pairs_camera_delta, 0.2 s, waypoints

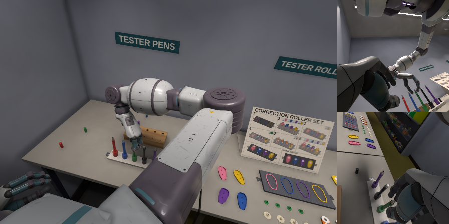R -169 152 793, -14 73 67, 52 63 -58, 25, tips 21 36 153, 34 81 154, 9 81 154. L -470 280 616, 71 -12 69, -28 86 43, 30, tips 22 -33 154, 30 -83 155, 6 -84 154. Base. Camera 1598, 8 -80 -60

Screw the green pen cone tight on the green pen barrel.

R: position x=+0 y=+2 z=+3 grip=-7 thumb thumb_x=+0 thumb_y=+5 thumb_z=+0 index index_x=+0 index_y=-4 index_z=+0 middle middle_x=+0 middle_y=-5 middle_z=+0 | L: position x=+0 y=+0 z=+0 grip=+1 thumb thumb_x=+0 thumb_y=+0 thumb_z=+0 index index_x=+0 index_y=+0 index_z=+0 middle middle_x=+0 middle_y=+0 middle_z=+0 | base forward=+0 left=-1 turn_left=+0.0
